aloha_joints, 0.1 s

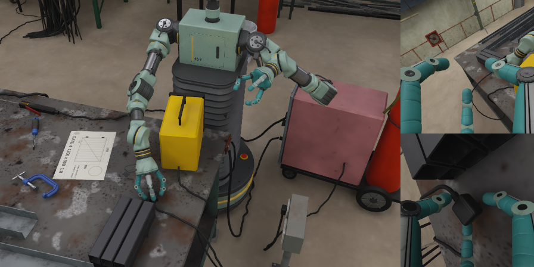R joints 69 4 -52 38 -140 65 -24, 772 -25 784, 50 39 -78, -70 -35 -62, 54, tips 0 -35 147, 30 17 146, -30 18 147. L joints 41 63 -9 143 -150 70 -61, 492 252 1132, 91 -40 -7, -40 -91 10, 62, tips 0 39 147, 34 -19 147, -33 -19 147. Torso joints 261. Camera 1711 428 2003, -72 -20 -66, -28 96 1
[0.717, 1.104, -0.155, 2.499, -2.619, 1.225, -1.063, 0.43, 0.000, 0.039, 0.147, 0.034, -0.019, 0.147, -0.033, -0.019, 0.147, 1.207, 0.063, -0.900, 0.656, -2.440, 1.130, -0.414, 0.38, 0.000, -0.035, 0.147, 0.030, 0.017, 0.146, -0.030, 0.018, 0.147, 0.261]

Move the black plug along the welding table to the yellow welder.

[0.717, 1.104, -0.155, 2.499, -2.619, 1.224, -1.063, 0.44, 0.000, 0.039, 0.147, 0.034, -0.020, 0.147, -0.033, -0.020, 0.147, 1.208, 0.061, -0.900, 0.654, -2.441, 1.129, -0.413, 0.33, 0.000, -0.031, 0.147, 0.027, 0.015, 0.146, -0.026, 0.015, 0.147, 0.261]
